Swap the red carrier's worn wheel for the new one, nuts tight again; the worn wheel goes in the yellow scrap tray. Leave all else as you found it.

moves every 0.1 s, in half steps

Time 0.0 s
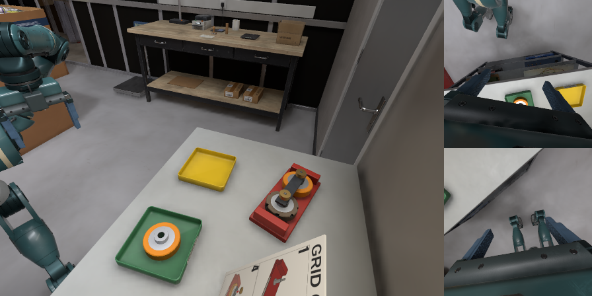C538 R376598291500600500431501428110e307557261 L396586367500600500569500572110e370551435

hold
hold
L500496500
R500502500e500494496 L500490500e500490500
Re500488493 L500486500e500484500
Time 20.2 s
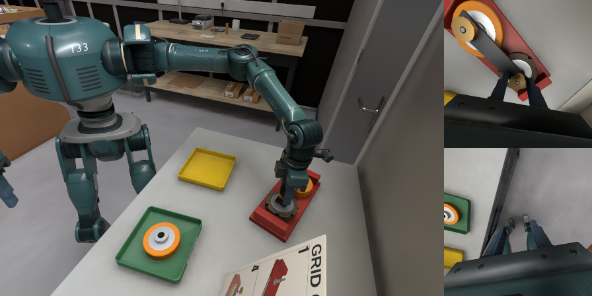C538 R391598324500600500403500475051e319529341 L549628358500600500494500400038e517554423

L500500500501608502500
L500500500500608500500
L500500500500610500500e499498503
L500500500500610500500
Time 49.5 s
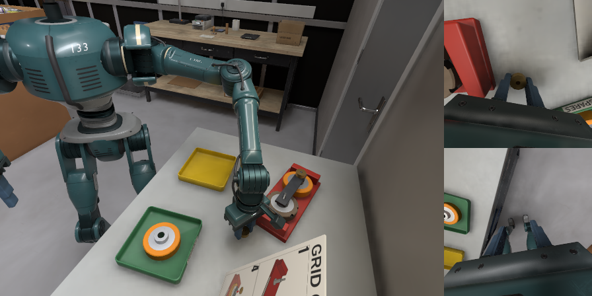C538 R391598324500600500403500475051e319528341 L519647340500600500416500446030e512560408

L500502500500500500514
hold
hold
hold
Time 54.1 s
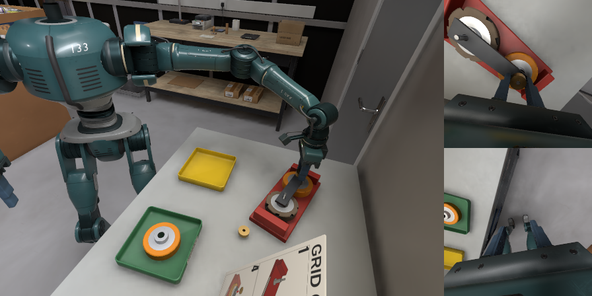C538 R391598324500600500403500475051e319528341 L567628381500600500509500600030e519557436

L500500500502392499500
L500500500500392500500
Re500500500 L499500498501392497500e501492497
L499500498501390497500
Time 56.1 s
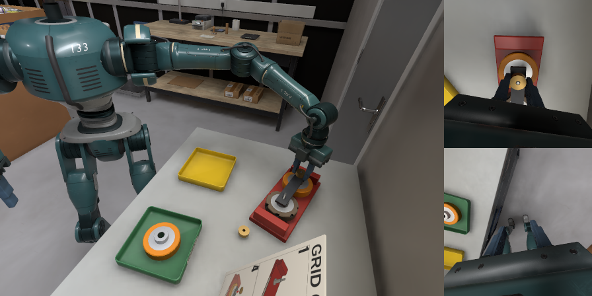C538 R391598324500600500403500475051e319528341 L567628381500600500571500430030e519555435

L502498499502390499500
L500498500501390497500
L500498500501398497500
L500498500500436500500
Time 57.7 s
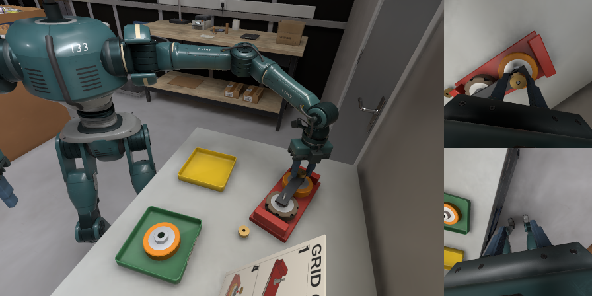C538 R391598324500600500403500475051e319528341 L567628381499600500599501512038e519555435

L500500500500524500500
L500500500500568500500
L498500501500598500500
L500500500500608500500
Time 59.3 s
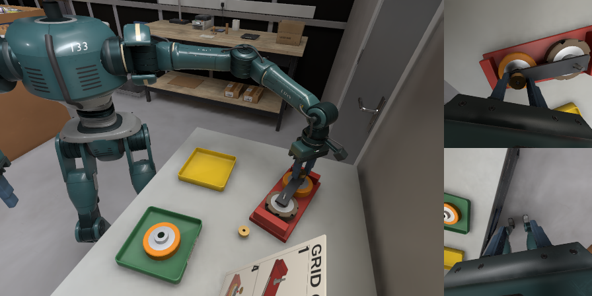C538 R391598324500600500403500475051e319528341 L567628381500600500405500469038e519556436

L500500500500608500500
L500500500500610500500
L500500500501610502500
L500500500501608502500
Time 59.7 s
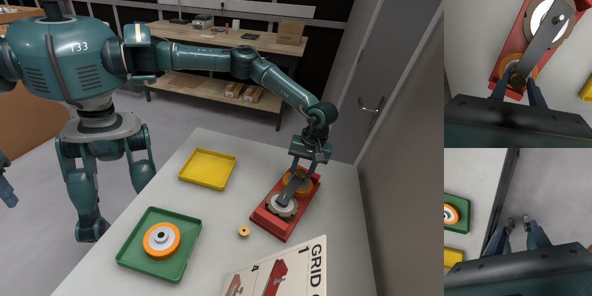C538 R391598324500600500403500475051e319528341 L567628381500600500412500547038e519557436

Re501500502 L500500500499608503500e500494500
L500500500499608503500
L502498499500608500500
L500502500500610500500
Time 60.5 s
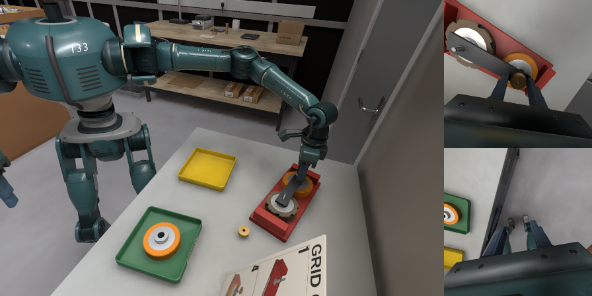C538 R391598324500600500403500475051e319528341 L567628381500600500538500592038e519557436

hold
hold
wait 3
L500502500
hold
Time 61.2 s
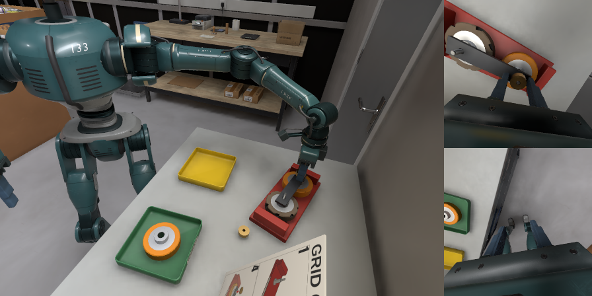C538 R391598324500600500403500475051e319528341 L567628381500600500540500592038e519557436

hold
hold
L500500500500500500462
hold
hold
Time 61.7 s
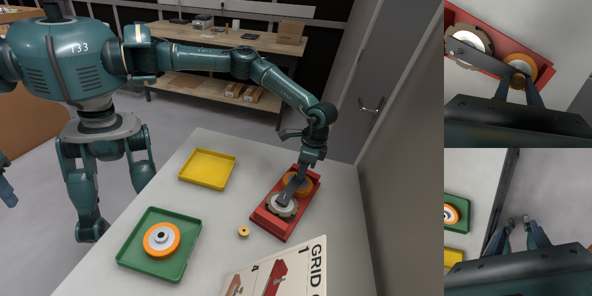C538 R391598324500600500403500475051e319528341 L567628381500600500540500592031e519557436

hold
L499500498500476500500
L499500498500434500500
L499500498500404500500e502494499
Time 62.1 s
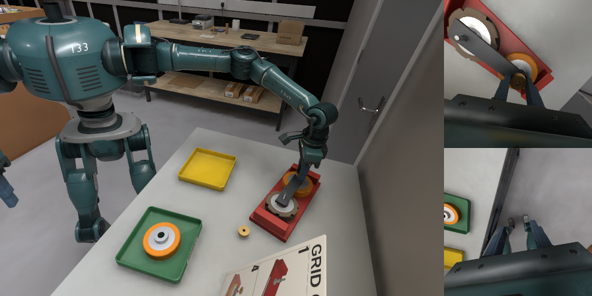C538 R391598324500600500403500475051e319528341 L567628381500600500509500600030e519558436

L500500500499394498500
L500500500499392498500
L500500500499390498500
L499500498499390498500
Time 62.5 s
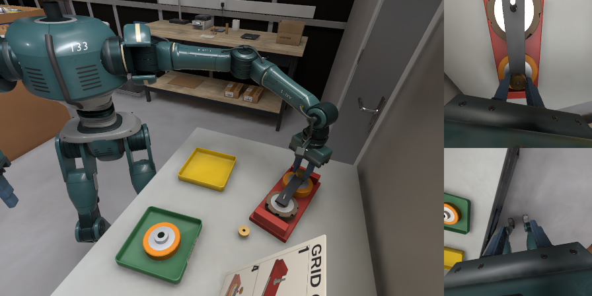C538 R391598324500600500403500475051e319528341 L567628381499600500435500576030e519557436

L499500498501392497500
L500500500501392497500
Re501500502 L500500500499390498500e499494498
L500500500499390498500
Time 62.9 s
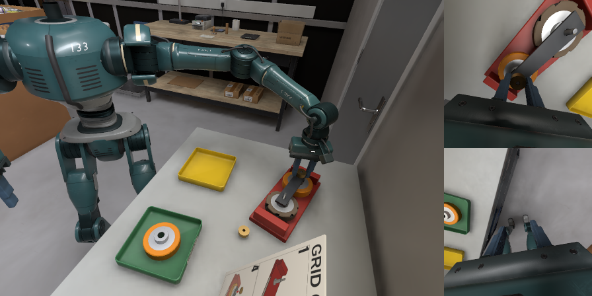C538 R391598324500600500403500475051e319528341 L567628381499600500401499515030e519557436

L499500498501392497500
L499500498501392497500
L500500500501390497500
L500498500501390497500
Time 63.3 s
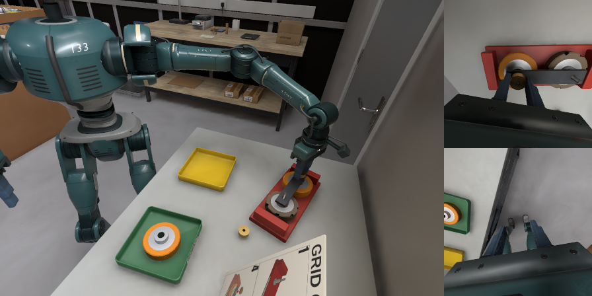C538 R391598324500600500403500475051e319528341 L567628381499600500427499431030e519557436

L500498500501392497500
L500498500501392497500
Re500500500 L500498500501390497500e500492496
L499498498502390499500
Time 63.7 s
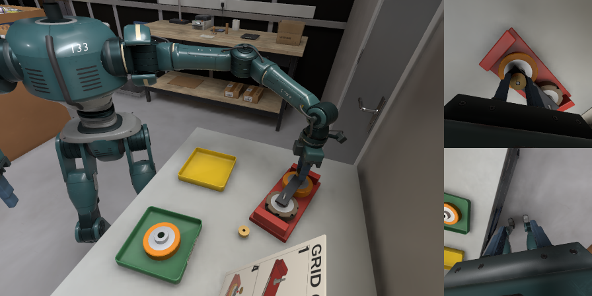C538 R391598324500600500403500475051e319528341 L567628381500600499499499400030e519556436

L499498498502392499500
L500498500502392499500
L500498500502392499500
L500498500502390499500
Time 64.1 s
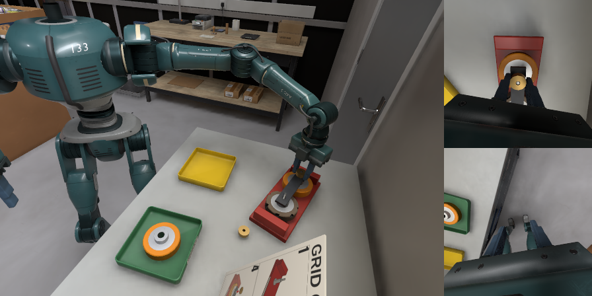C538 R391598324500600500403500475051e319528341 L567628381500600499563500423030e519556436

L500498500502390499500
L499498498502392499500
L499498498502392499500
L500498500502414499500e498494494
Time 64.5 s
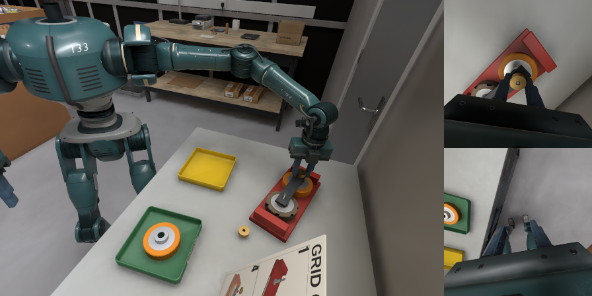C538 R391598324500600500403500475051e319528341 L567628381500600500600500501030e519556436

Re499506498 L500498500500458500500
hold
hold
hold
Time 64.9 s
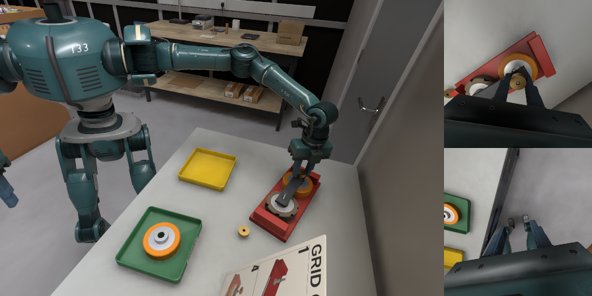C538 R391598324500600500403500475051e319528341 L567628381499600500599501511030e519556436

L499498498500500500510
L499498498500500500508
hold
hold
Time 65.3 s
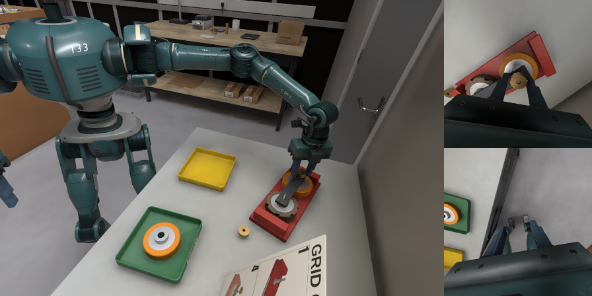C538 R391598324500600500403500475051e319528341 L567627381499600500599501511038e519556436

L501502502500524500500
L501502502500566500500
L500500500500598500500
L500500500500608500500e498494497
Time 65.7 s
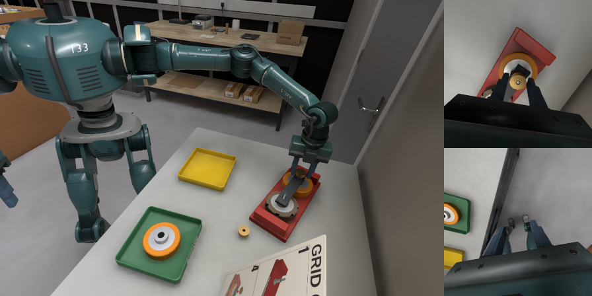C538 R391598324500600500403500475051e319528341 L567628381500600500592500460038e519556436

L500500500500608500500
L500500500500608500500
L501500502501610502500
L500500500501608502500
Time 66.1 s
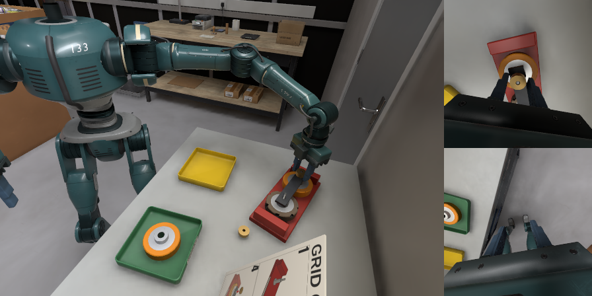C538 R391598324500600500403500475051e319528341 L567628381500600500535500406038e519556436

L499500498500608500500
L500500500500608500500
L500500500498610501500
L500500500501610502500
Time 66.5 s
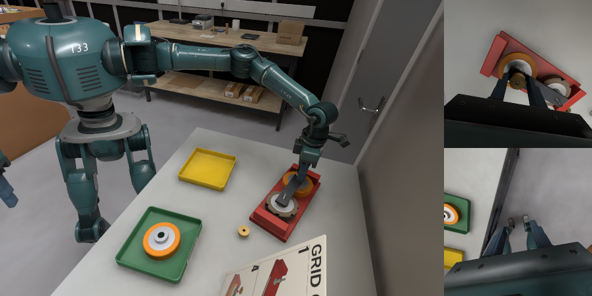C538 R391598324500600500403500475051e319528341 L567628381500600500457500410038e519556436

L500500500501608502500
L500500500500608500500e498498497
L500500500498608501500
L500500500498610501500
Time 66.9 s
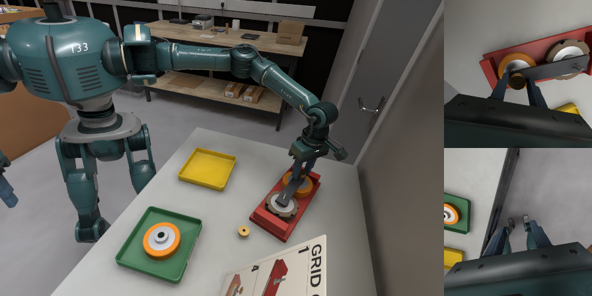C538 R391598324500600500403500475051e319528341 L567628381500600500405500469038e519556436

L501500502501610502500
L500500500501608502500
L499500498500608500500
L500500500500608500500
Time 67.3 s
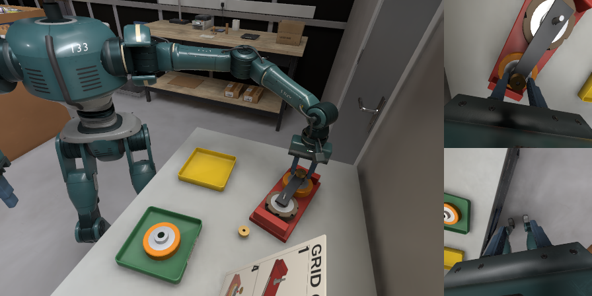C538 R391598324500600500403500475051e319528341 L567628381500600500407500538038e519557436

Re500500500 L501500502500608500500e499496498
L500502500501608502500
L499500498499610503500
L500500500501610502500
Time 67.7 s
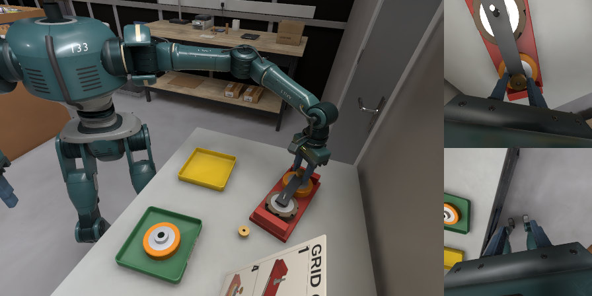C538 R391598324500600500403500475051e319528341 L567628381500600500473500596038e519557436

L501500502500608500500
L500500500500608500500
L500500500501584502500
L500500500501542502500
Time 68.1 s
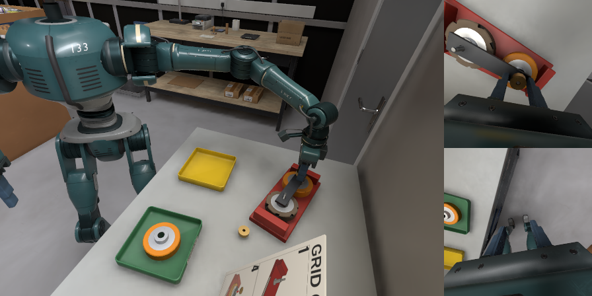C538 R391598324500600500403500475051e319528341 L567628381500600500538500592038e519557436

hold
hold
L500500500500500500462
hold
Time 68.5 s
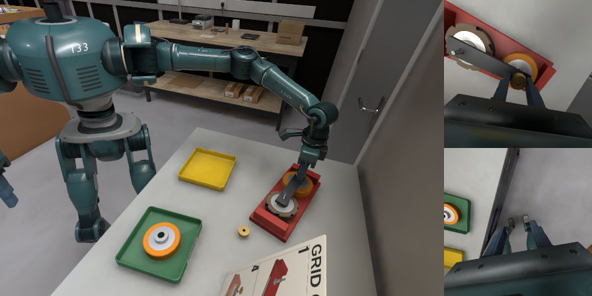C538 R391598324500600500403500475051e319528341 L567628381500600500540500592031e519557436

hold
hold
L499500498500492500500
L499500498500456500500
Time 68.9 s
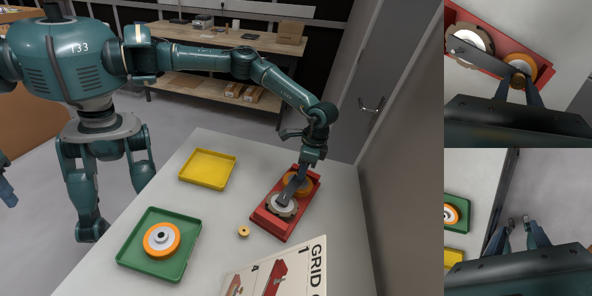C538 R391598324500600500403500475051e319528341 L567628381500600500534500594030e519557436

L499500498499416498500
Re500500500 L499500498499394498500e500492500
L499500498499390498500
L499500498499392498500
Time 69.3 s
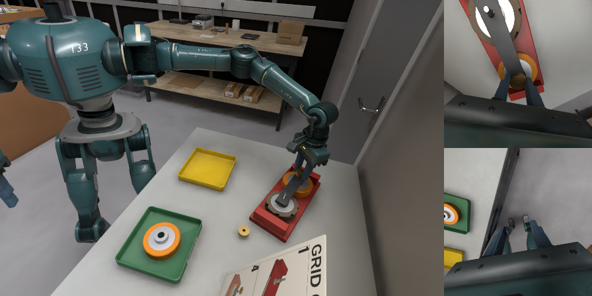C538 R391598324500600500403500475051e319528341 L567628381500600500460500592030e519556436

L499500498499392498500
L499500498499390498500
L499500498499390498500
L499500498501392497500
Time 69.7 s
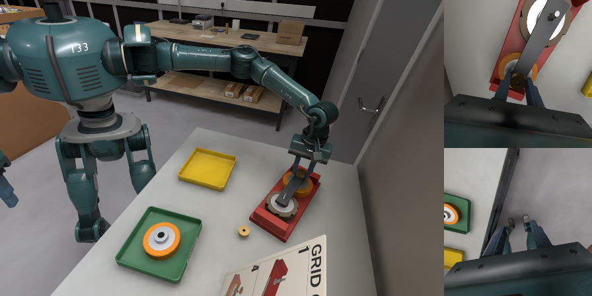C538 R391598324500600500403500475051e319528341 L567628381499600500410500544030e519557436

L499500498501392497500
Re500500500 L499500498499392498500e499494498
L499500498499390498500
L499500498501390497500
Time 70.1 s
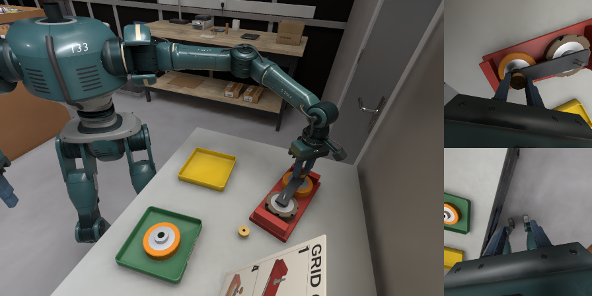C538 R391598324500600500403500475051e319528341 L567628381499600500406499466030e519556436

L499500498501392497500
L500500500501392497500
L500500500501392497500
L500500500501392497500
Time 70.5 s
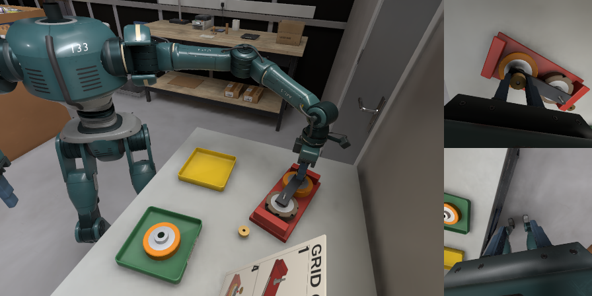C538 R391598324500600500403500475051e319528341 L567628381500600499469499405030e519556436

L500500500502390499500
L500498500502390499500e498494494
L500498500502390499500
L500498500502392499500
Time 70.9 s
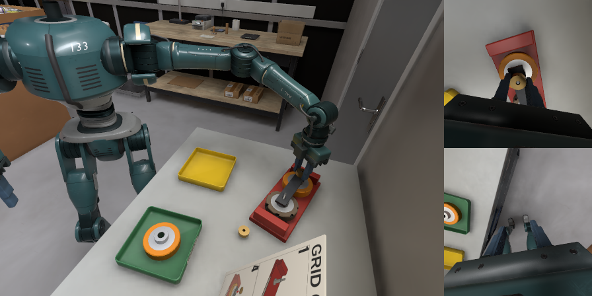C538 R391598324500600500403500475051e319528341 L567627381500600499538500408030e519556436

L500498500502392499500
L500498500502390499500
L500498500502390499500
L500498500502392499500
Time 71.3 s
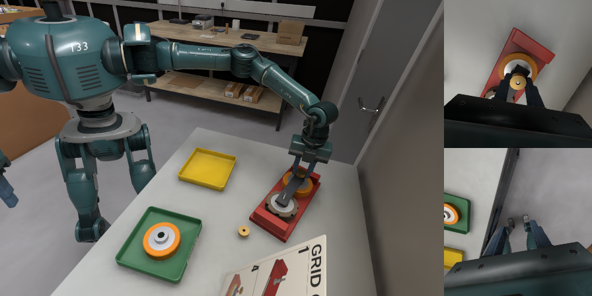C538 R391598324500600500403500475051e319528341 L567627381500600500593500464030e519556436

Re501500502 L500498500502400499500e500492496
L500498500502436499500
L500498500500476500500
hold
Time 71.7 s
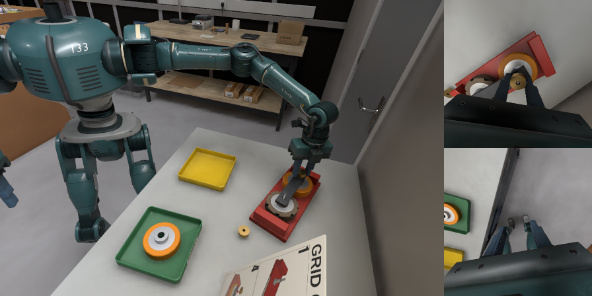C538 R391598324500600500403500475051e319528341 L567627381499600500599501511030e519555436

hold
L500498500500500500510
L500498500500500500508
L500500500
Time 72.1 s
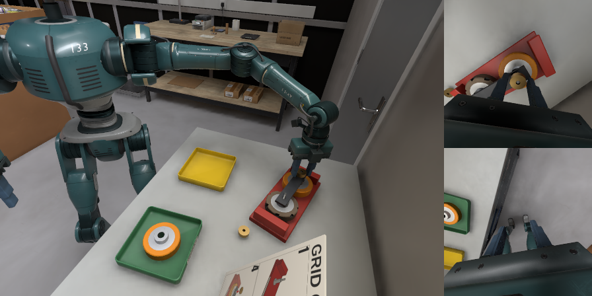C538 R391598324500600500403500475051e319528341 L567627381499600500599501511039e519555436

hold
L500502500500524500500
L500500500500566500500
L500500500500598500500
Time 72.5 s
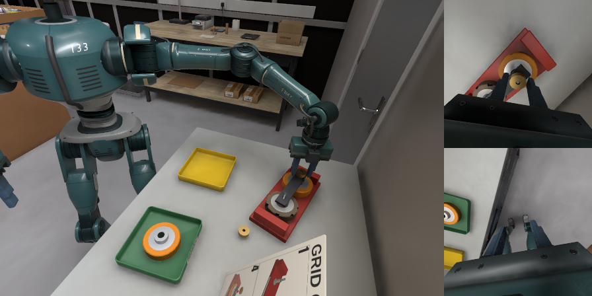C538 R391598324500600500403500475051e319528341 L567627381500600500599500489038e519555436

L500500500500608500500
L500500500500608500500
L500500500501608502500
L500500500501610502500
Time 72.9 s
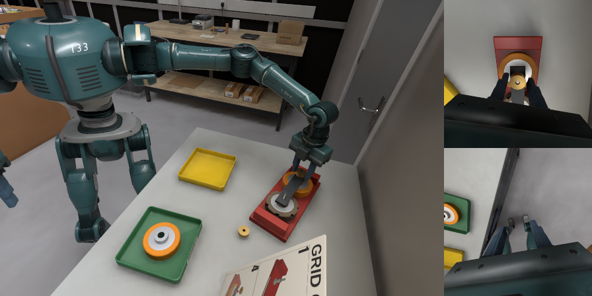C538 R391598324500600500403500475051e319528341 L567627381500600500553500415038e519556436

L500500500500610500500
Re498500501 L500500500500608500500e501494502
L500500500500608500500
L499500498499608503500
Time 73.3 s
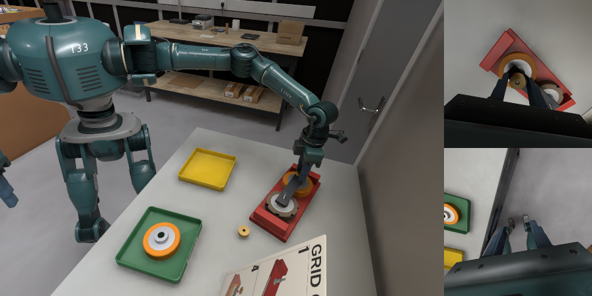C538 R391598324500600500403500475051e319528341 L567627381500600500476500403038e519556436

L500500500501608502500
L500500500500608500500
L500500500500610500500
L501500502501610502500
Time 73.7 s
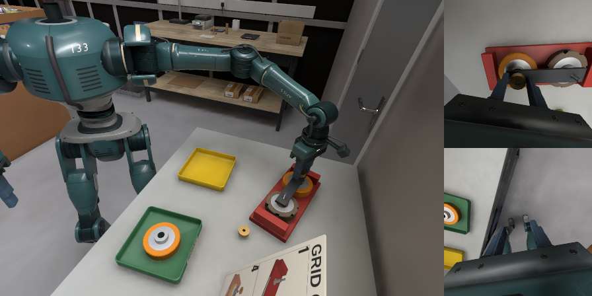C538 R391598324500600500403500475051e319528341 L567627381500600500413500451038e519556436

L500500500501608502500
L500500500498608501500
L500500500498610501500e500496500
Re501506497 L500500500501608502500
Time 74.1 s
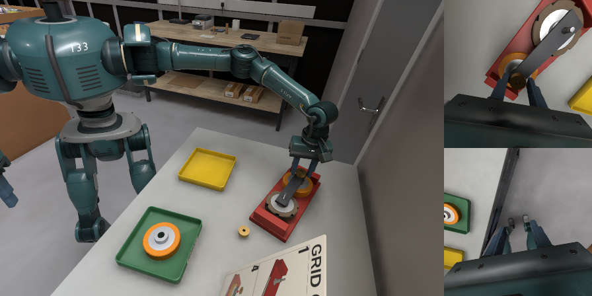C538 R391598324500600500403500475051e319528341 L567627381500600500402500519038e519557436

L500500500501608502500
L500500500500610500500
Re498498501 L500500500498610501500e500494500
L500502500501608502500
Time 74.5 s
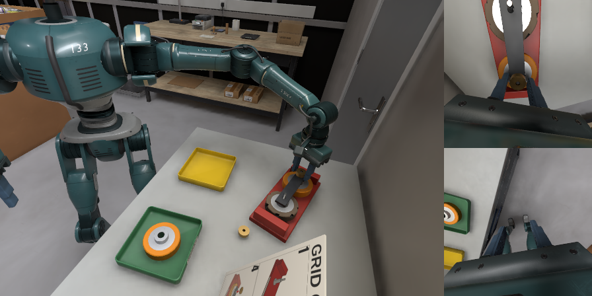C538 R391598324500600500403500475051e319529341 L567627381500600500454500589038e519557436

L502498499501608502500
L500500500501608502500
L500500500498608501500
L498500501500584500500
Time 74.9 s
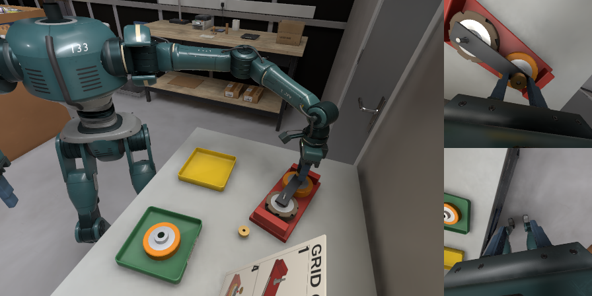C538 R391598324500600500403500475051e319529341 L567627381500600500530500595038e519557436

L500500500500542500500
L500500500
hold
L500500500500500500500
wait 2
L500500500500500500462
